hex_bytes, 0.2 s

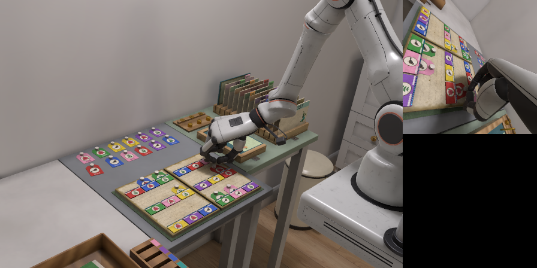R 120 803 1282, -22 96 19, -96 -18 -23, 0, tips 25 55 153, 26 78 155, 9 62 94, -14 58 85, -30 57 76. Base. Camera 825, 5 48 88, 100 -9 0

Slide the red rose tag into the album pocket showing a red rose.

7F780F7D1800800800F658007E68058008208057FA7FB8398008038257F580480D800800800
